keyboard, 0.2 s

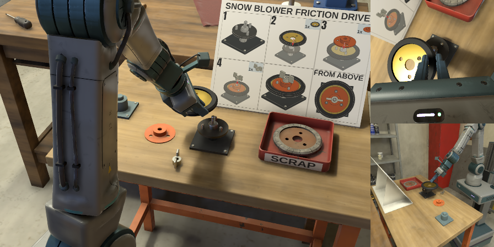R 24 594 846, 48 80 37, 29 25 -92, 15. Camera 718, -1 60 80, 100 2 0

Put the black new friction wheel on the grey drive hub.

> d31 f2 s19 x14
